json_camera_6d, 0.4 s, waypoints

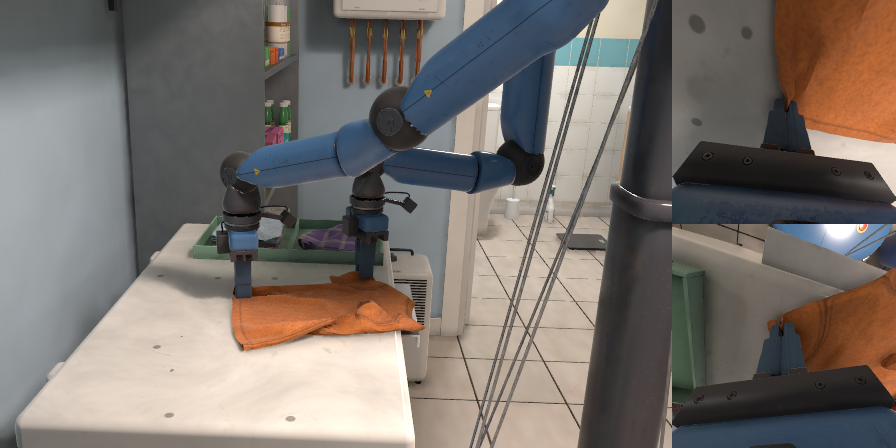R 57 92 1360, -3 96 28, 43 27 -86, 4. L -173 123 1269, -2 96 28, 20 28 -94, 4. Base. Camera 502, 2 -96 -29
{"right": {"position": [0.057, 0.092, 1.360], "rotation": [0.904, -0.098, 0.416, 0.427, 0.269, -0.864], "gripper": 0.004}, "left": {"position": [-0.173, 0.123, 1.269], "rotation": [0.979, -0.037, 0.202, 0.204, 0.283, -0.937], "gripper": 0.004}, "base": [0.000, 0.000, 0.000]}

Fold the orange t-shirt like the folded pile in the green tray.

{"right": {"position": [0.058, 0.074, 1.348], "rotation": [0.917, -0.090, 0.389, 0.399, 0.272, -0.876], "gripper": 0.006}, "left": {"position": [-0.172, 0.116, 1.263], "rotation": [0.981, -0.029, 0.192, 0.192, 0.289, -0.938], "gripper": 0.000}, "base": [0.000, 0.000, 0.000]}
